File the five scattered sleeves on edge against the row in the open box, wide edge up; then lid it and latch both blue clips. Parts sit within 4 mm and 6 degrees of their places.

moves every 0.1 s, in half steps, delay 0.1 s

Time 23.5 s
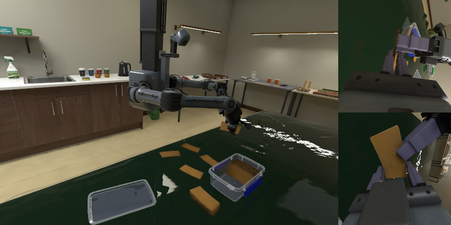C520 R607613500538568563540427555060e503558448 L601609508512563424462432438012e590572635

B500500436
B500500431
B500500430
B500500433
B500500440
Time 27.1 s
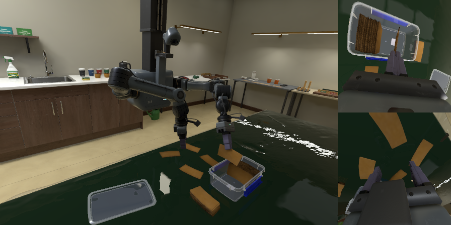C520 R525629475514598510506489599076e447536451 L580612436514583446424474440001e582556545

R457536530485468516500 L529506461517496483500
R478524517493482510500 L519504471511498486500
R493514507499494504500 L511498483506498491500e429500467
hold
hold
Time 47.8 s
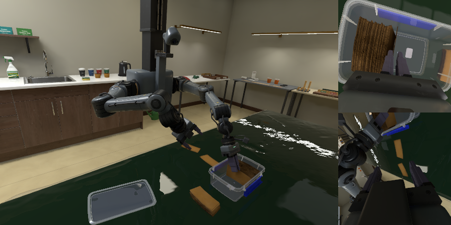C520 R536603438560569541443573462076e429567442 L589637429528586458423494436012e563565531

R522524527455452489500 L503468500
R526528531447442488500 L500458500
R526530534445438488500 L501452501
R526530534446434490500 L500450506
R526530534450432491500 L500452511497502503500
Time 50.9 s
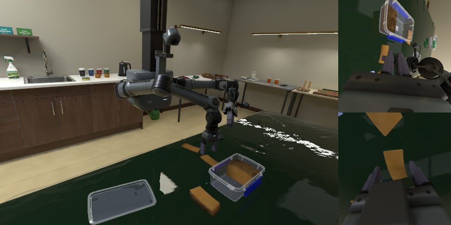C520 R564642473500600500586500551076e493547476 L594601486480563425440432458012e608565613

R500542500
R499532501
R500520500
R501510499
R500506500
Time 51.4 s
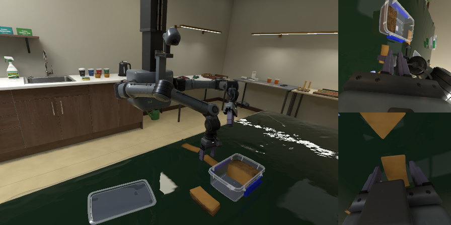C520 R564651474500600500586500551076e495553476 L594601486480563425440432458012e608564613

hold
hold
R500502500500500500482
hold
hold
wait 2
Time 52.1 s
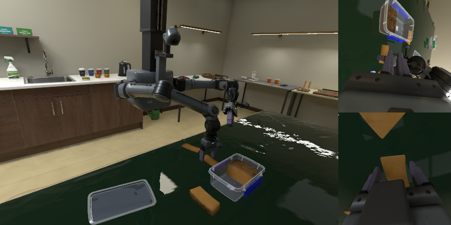C520 R564652474500600500586500551073e495553476 L594601486480563425440432458012e608565613

hold
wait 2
R499498501 L499500499
R499488501 L496500496
R500472497501504499500 L490500493
R501458496503510497500 L483500489
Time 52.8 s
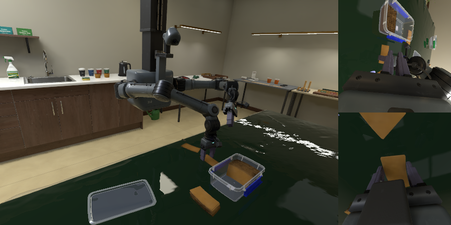C520 R564651474500600500586500551060e494553476 L593601486480563425440432458012e608565612

R501454493504526496500 L479502485
R500460489508548491500 L476502485
R501468482514566488500 L476502485
R500472477520578488500e453506451 L476502485
R501474479522582491500 L476502485
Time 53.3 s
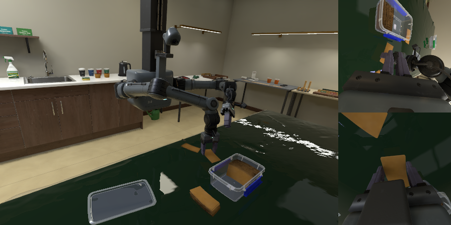C520 R564640471508600506598492518060e487550469 L588601482480563425440432458012e608565608

R501474479525582491500 L477502483
R503474480527582492500 L479502485
R501472479530582495500 L476500485
R501472479534580497500 L476500485
R501474479537578499500 L477502486
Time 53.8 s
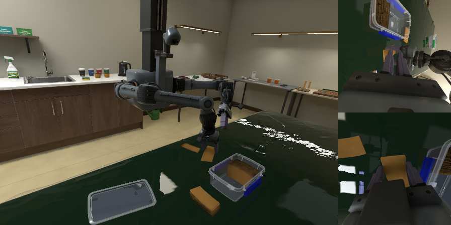C520 R565632465524596517581490442060e475555457 L581602478480563425440432458012e608565603

R501474479538576501500 L479502485
R501472479542576502500 L477502483
R501472479544574504500e464526482 L476502485
R501472479547574506500e466522484 L476502485
R503470480548572508500e470526488 L477500486
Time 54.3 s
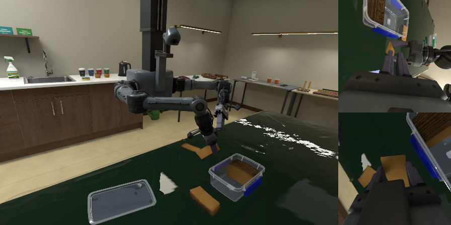C520 R565625459540587528521522405060e464564450 L575602473480563425440432458012e608565597

R500472480552568509500 L479500485
R501470479554566510500 L479500485
R500472477555564512500 L477502486
R500472480553558512500 L476502485
R500478483547548512500 L478506482e494492475
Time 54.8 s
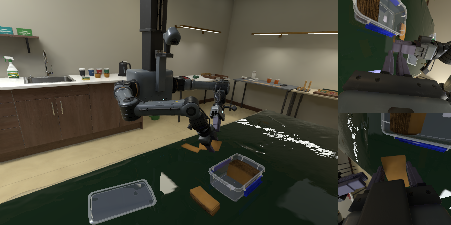C520 R565617453554575538460563433060e457572447 L569602469480563425440432458012e607565592

R501484487536534509500 L484510479e494494475
R501492493518518504500 L490514476
R501496499507506501500 L490520473
L491524475
L493518479
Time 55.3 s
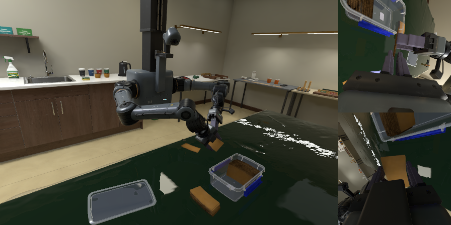C520 R565613451560568542441573466060e455576447 L564606463480563425440432458012e606565585

L496512485
R500500500 L498508490
L500504497
hold
hold
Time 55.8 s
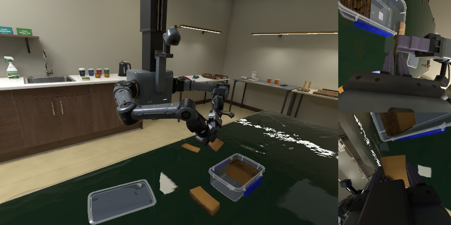C520 R565613451560568542441573466060e455576447 L563609459480563425440432459012e605567581

hold
L500500500500500500488
hold
hold
hold
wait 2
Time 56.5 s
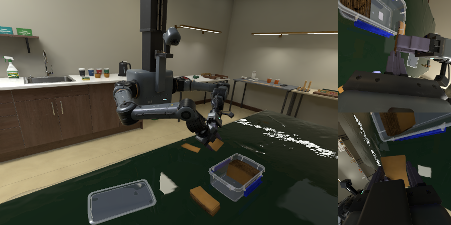C520 R565613451560568542441573465060e455576447 L563609459480563425440432459001e605567581

hold
hold
R500500500500500500516
hold
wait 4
R497496497
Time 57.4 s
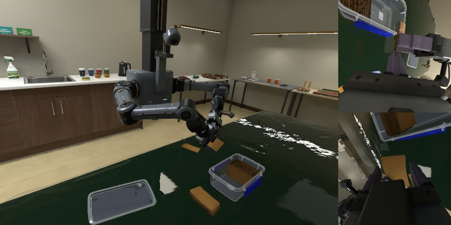C520 R565613451560568542441573465076e455576447 L563609460480563425440432458001e605567581

R490490493
R481482488 L503500494503498497500
R469474481 L510502484504498493500
R459474479 L519504466508498486500
R453482477e455484489 L530508449515496476500
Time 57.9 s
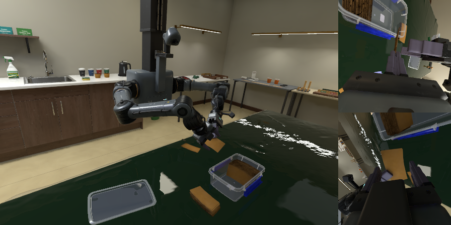C520 R560608447560568542441573466076e452574446 L565610457483566427438435456001e604566579

R452486478e449480490 L537508436519494469500
R449488478e450484491 L543508430522494469500e440452401
R449488481 L543508430524494467500e425446394
R452490481 L546508430525494466500
R454496481500500500500e457490495 L541512434524494470500
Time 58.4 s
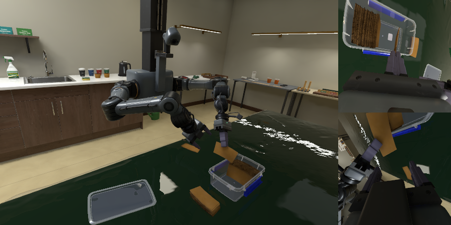C520 R547605442560568542441573466076e439570443 L576612439507581441426465443001e590555555

R457492484e459484496 L534508444522496474500
R463492486 L532508453519496477500e378486416
R473494488 L528506463515496481500
R482496493 L519496471511498486500
R491498497 L507496484
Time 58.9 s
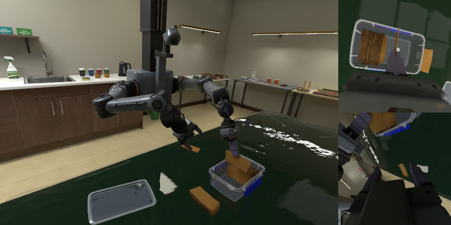C520 R537603437560568542441573465076e430568442 L585614426526587457423492436001e560551531

L500496494500500497500
hold
R501500501
L500502500
L500508500
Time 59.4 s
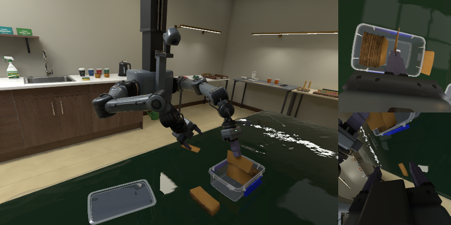C520 R536603437560568542441573465076e429568442 L585614425528586458423494436001e551554527

L503518503
L507536504
L510550507
L510560510
L511562511499500499500
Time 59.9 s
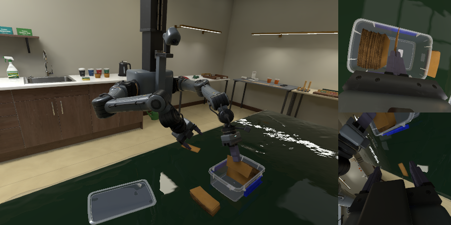C520 R536603437560568542441573465076e429568442 L587623426528586458423494436001e556557528

L511558508
L510548507
L504536504
L504524501
L501516501
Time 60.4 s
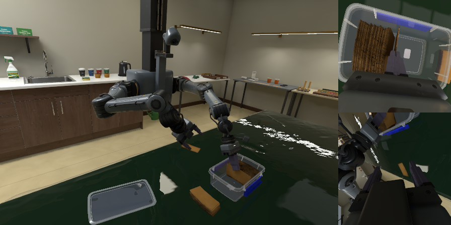C520 R536603437560568542441573466076e429568442 L589636428528586458423494436001e562563530

L501508501
L501504501
hold
hold
L500500500500500500511
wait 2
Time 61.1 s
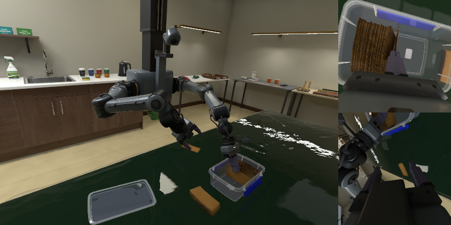C520 R536603437560568542441573465076e429568442 L590637428528586458423494436001e562564530

hold
hold
hold
R501500501
R502504507491494497500 L500496500
R500508517483484495500 L500490500
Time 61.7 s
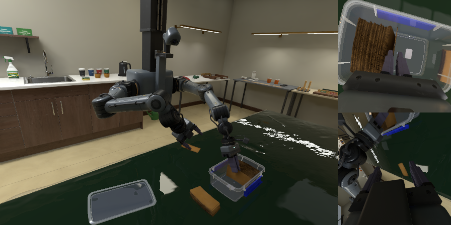C520 R536603437560568542441573466076e429568442 L590637428528586458423494436012e562564530

R501516531467466491500 L500480500
R504522545455452487500 L500472500
R504526554447442485500 L500472500
R501526557445438485500 L500476500
R501526557446434487500 L500480500
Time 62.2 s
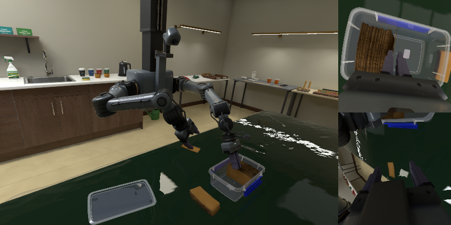C520 R537608447553576538468559426076e429566442 L590632428528586458423494436012e562561531

R501528557450432488500e518476501 L500486500
R504526557452432489500 L500488500
R502526555453430491500 L500488500
R501528557456428494500 L500488500
R502526558457426495500 L500486500
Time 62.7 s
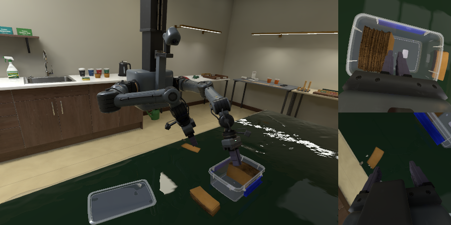C520 R537615462541587529530517406076e435561443 L589628428528586458423494436012e562559531

R502526558460424495500 L500486500
R501526557462424496500 L500488500
R501526557465424499500e554464516 L500488500
R501526557468422502500e558448523 L500486500
R502526555470420502500e560452527 L500488500
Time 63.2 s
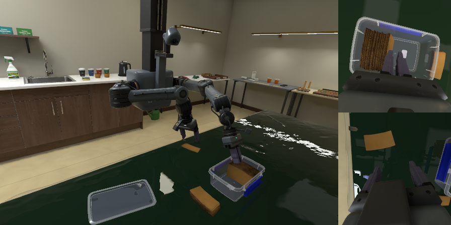C520 R537622478527594519585486450076e448554446 L589624428528586458423494436012e562557531

R502526555472418503500 L500488500
R501524557475418506500 L500486500
R501524557476420507500 L500486500
R501524557480418509500 L500486500
R502526555483418512500e569478547 L500484500
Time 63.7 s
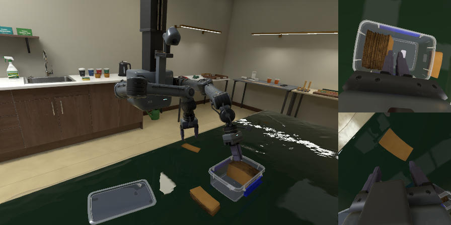C520 R538629494512599508595486528076e466545454 L589621428528586458423494436012e562555531

R502526549487428510500e562480548 L500484500
R501528540489442509500e550492540 L500486500
R499524524494462506500e533500526 L500490500
R500516511497482503500e517506511 L500492500
R500508503e506504503 L500494500
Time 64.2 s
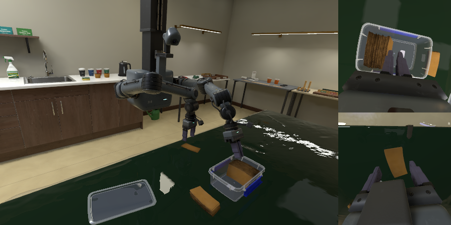C520 R538637506500600501563499578076e481542465 L589617429528586458423494436012e561553531

R500504500
L500500500
hold
hold
R500506500
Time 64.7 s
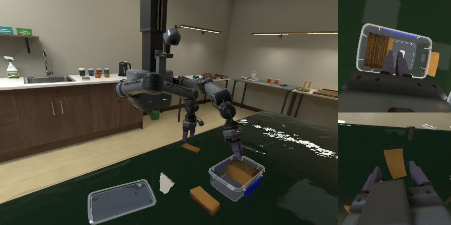C520 R538638506500600500561500579076e482542466 L589616428528586458423494436012e561553531

R500514500
R500528500
R500540500
R500544500
R500542500
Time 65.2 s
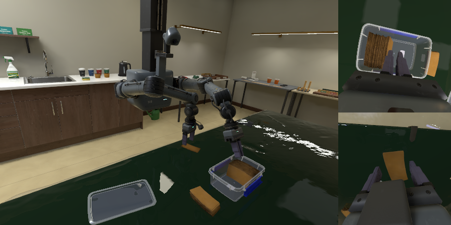C520 R538645506500600500561500579076e483546466 L589616428528586458423494436012e561553531

R500532500
R500522500
R500512500
R500506500
R500504500
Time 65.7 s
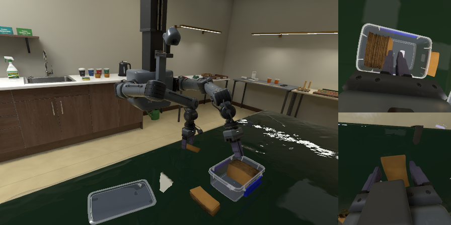C520 R538652506500600500561500579076e485551466 L589616428528586458423494436012e561553531

R500502500
hold
hold
R500502500500500500482
hold
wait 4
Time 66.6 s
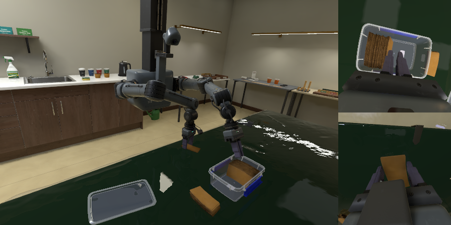C520 R538652506500600500561500579061e485551466 L589616428528586458423494436012e561553531

R500498500 L499500501
R500490500 L497498506499500501500
R500474500501502499500 L493496513496500504500
R503460494501510499500 L489494520493502507500
R508456486504526496500 L485492524492502511500
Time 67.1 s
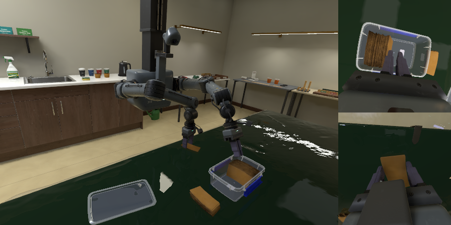C520 R538649506500600500562499579060e484550465 L589616430527586456423492436012e565551534

R515460476508548491500 L482492527490502513500
R516468463513566490500e458502468 L481492529490502510500
R520474456517578491500 L481490529490502510500
R522476454520582491500 L482490527490502513500
R523476453522584491500 L483490529490502513500
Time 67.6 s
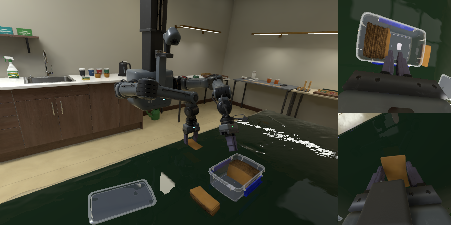C520 R542639498509599507591489540060e474549458 L584613437518584448424479439012e581549546

R525476454525584494500 L482492530492502511500
R523476453527582495500 L481492529492502511500
R523476453528582497500e461520479 L481492529490502513500
R523476453531580499500 L482490527490502513500
R522476454535580501500 L483490529493502513500
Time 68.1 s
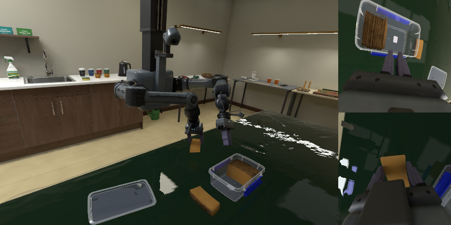C520 R548632485525595518590484460060e462556450 L579611445508580440426465443012e592551558

R523474453538578501500 L483490529493502513500
R523474453541578504500 L481490529490502513500
R522474454544576506500 L481490529490504513500
R523474456545574508500e482522493 L482490530493504513500
R525474454547572509500e487520493 L482490530493502513500
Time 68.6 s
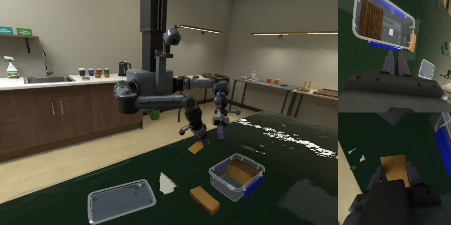C520 R555625472539588528538513408060e454564446 L574608453498575434430452448012e599555569

R522476452548572511500e487524496 L483492529492502511500
R520476453551570513500e494524497 L482490527492502511500
R522474454554568513500e499524499 L481488529493504513500
R523472453555566515500e504522501 L482490530492504514500
R522476454553560515500e507516501 L483492526493502513500
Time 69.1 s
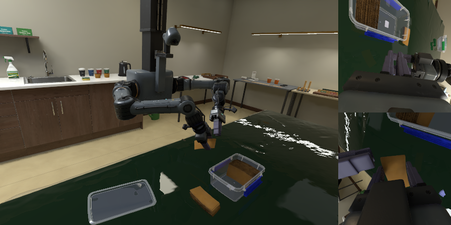C520 R561618459552577537472556422060e452570445 L569605461488569429435440453012e604558580

R519478463547550512500 L483494523493502510500
R514484474536536509500 L485502510494502509500
R507492484520520505500 L487510493497502506500
L491518480
L491522475
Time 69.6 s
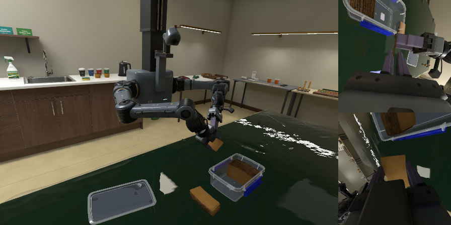C520 R565613451560568542441573465060e453574446 L565605465480564425440432458012e606562586

R500500500500500500500 L493520476
L496514485
L500508492
L500504497
hold
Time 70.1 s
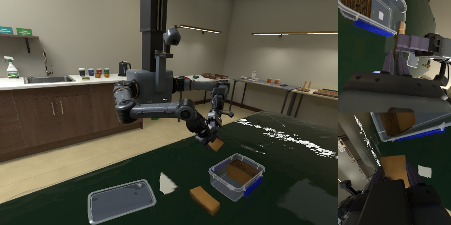C520 R565613451560568542441573466060e453574446 L563609460480564426440432458012e605565581

hold
hold
L500500500500500500488
hold
hold
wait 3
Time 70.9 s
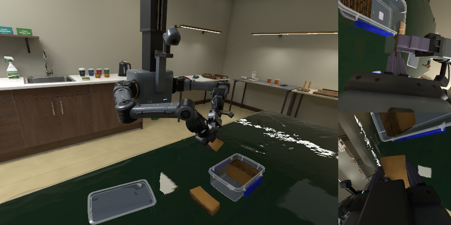C520 R565613451560568542441573466060e453574446 L563609460480564425440432458002e604565581

hold
hold
R500500500500500500516
hold
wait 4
R497496497
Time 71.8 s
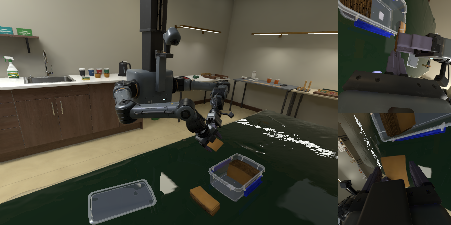C520 R565613451560568542441573466076e453574446 L563609460480564425440432458001e604565581

R491490494
R479484488500502500500 L501500496
R459478477500504500500 L505500489501500496500
R434478467500510503500 L512504479507498490500e490476473
R409486459500516503500 L519506466510496484500
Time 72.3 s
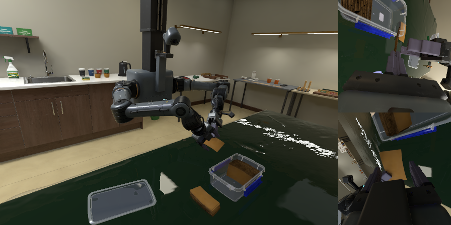C520 R559609447561568540440573467076e449573445 L564609458482565426438434457001e604564580

R393496455499522501500 L525504454512496479500
R388500455499524501500 L527506451515496479500
R388500455500524503500e381506508 L527506451517494477500
R388500455501524501500e381500516 L530506451515494476500
R386502454500524500500e382496525 L532506450515496476500
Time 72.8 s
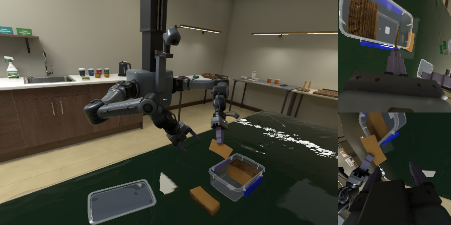C520 R529608434567570526433572480076e419576443 L571611446498576435429453447001e596556563

R386500454500524500500 L530508451517496477500
R388500455500524500500 L527506451518496478500
R388500455501524499500 L530506451518496478500
R389500454501522499500 L530506451518498478500
R392500457500522497500 L528508454517498480500
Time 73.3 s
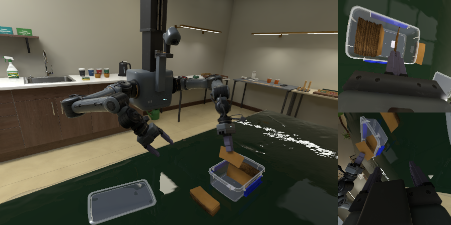C520 R498608422572569509431572496076e388574452 L580613432517584449424478439001e578550543

R407500463500520497500 L523506461514496483500
R436500474500514500500 L517504474511498489500e399516446
R464500485500508500500 L510498484506500491500
hold
hold
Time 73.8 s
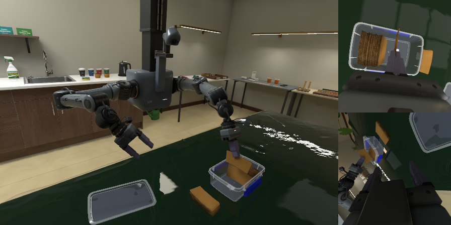C520 R479608414573568499432573506076e372569463 L584613425527586457423493437001e553553527

L500502500
R500500500
hold
L500500500
R500500500
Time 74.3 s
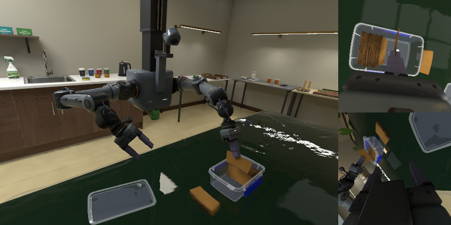C520 R480608414573568500432573506076e372569463 L584613424527586457423493437001e552553527

L501508501
L503518503
L507536507
L511550508
L513560510500498500500
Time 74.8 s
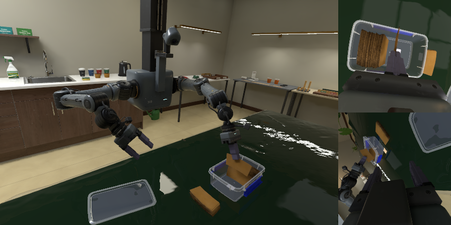C520 R479608414573568500432573506076e372569463 L585619426527586458423494437001e555554528

L510562510
L509556508
L509548508
L507536504
L503526503
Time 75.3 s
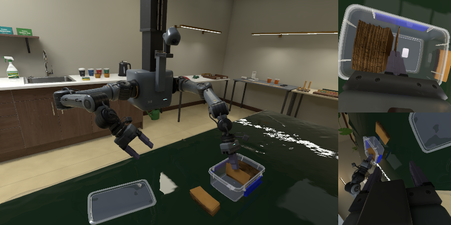C520 R480608414573568500432573506076e372569463 L588634428528586458423494436001e561561530

L501516501
L501510501
hold
hold
L500500500501500499511
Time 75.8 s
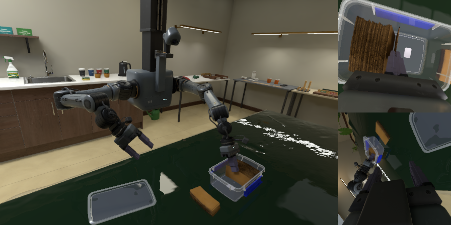C520 R480608414573568500432573506076e372569463 L588637428528586458423494436001e562563530

hold
L499500499
hold
hold
L500494500
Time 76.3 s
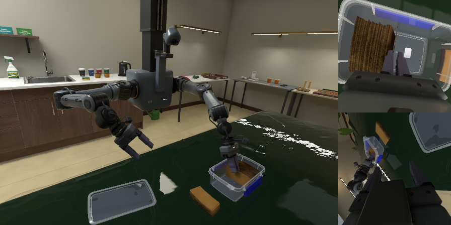C520 R480608414573568500432573506076e372569463 L588637428528586458423494436012e561564530

L500488500
L500478500
L500466500
L501450501
L503440506501502501500
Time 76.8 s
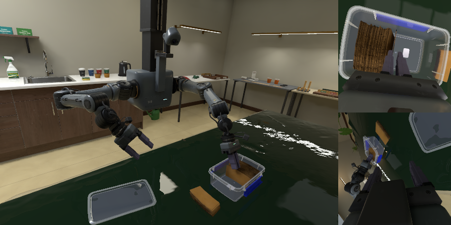C520 R480608414573568500432573506076e372569463 L588631428528586458423494436012e561561530

L509446531506508500500
L518458559511516497500
L528478591518526495500
L533496613524532495500
L536504621524534495500
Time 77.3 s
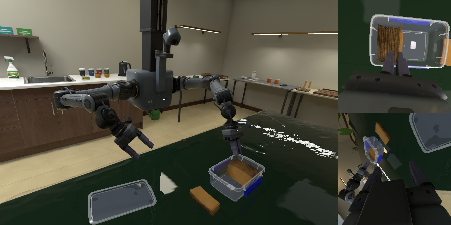C520 R480608414573568500432573506076e372569463 L593620443525590463415502448012e573549540

L536506624524536498500e569464587
L536506627524538498500
L535506625524538498500
L535506622523536500500
L533506613520534503500
